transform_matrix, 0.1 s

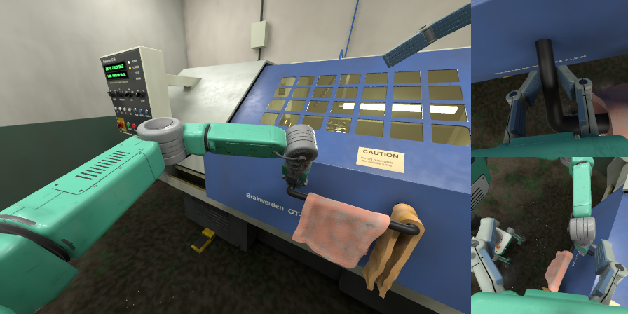R 419 -28 519, -18 73 -66, 95 30 7, 116. L 643 112 184, 57 6 -82, -3 -99 -9, 23. Base. Head 30 22. Camera 123 53 479, 80 46 -38, 50 -87 0
right matrix: -0.247 0.953 -0.178 0.419 0.611 0.295 0.734 -0.028 0.752 0.073 -0.655 0.519; gripper: 0.116
left matrix: 0.823 -0.035 0.567 0.643 -0.082 -0.995 0.058 0.112 0.562 -0.094 -0.822 0.184; gripper: 0.023
base: 0.000 0.000 0.000
head: 0.523 0.383

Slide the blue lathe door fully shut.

right matrix: -0.246 0.953 -0.178 0.420 0.610 0.295 0.735 -0.030 0.753 0.072 -0.654 0.519
left matrix: 0.826 -0.061 0.560 0.638 -0.061 -0.998 -0.019 0.045 0.560 -0.019 -0.828 0.179; gripper: 0.000
